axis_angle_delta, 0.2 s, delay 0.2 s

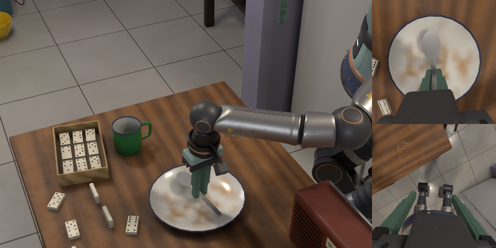R 346 34 287, 0 0 -100, 0 -100 0, 80. L 493 480 43, 7 -7 -100, -75 -67 0, 10. Camera 332 1466 1007, 15 -78 -61, -98 -18 -1

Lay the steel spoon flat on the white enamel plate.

right position: 0.0 0.0 0.0
left position: 0.1 -0.1 -0.8; rotation: -0.63 -0.78 0.00 0.5; gripper: 0.0
